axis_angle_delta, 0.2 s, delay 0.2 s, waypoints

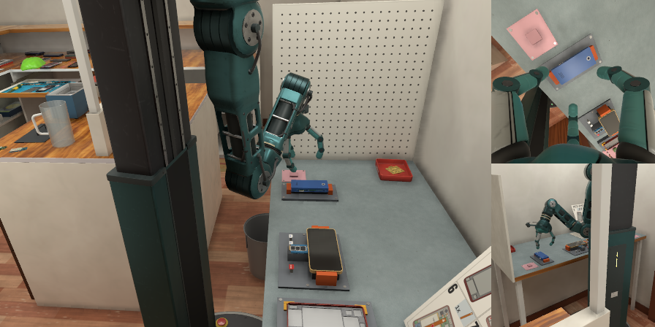R 179 302 123, 26 6 -97, 66 -74 13, 86, tips 0 -52 153, 44 26 153, -45 26 153. Base. Camera 316 -682 629, -27 84 -47, 96 28 -4

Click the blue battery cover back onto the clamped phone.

position: -0.6 -0.2 0.0; rotation: -0.65 0.71 -0.28 0.3; gripper: 8.7; thumb: 0.0 -0.1 0.0; index: 0.1 0.0 0.0; middle: -0.1 0.0 0.0
base: 0.1 0.0 0.0
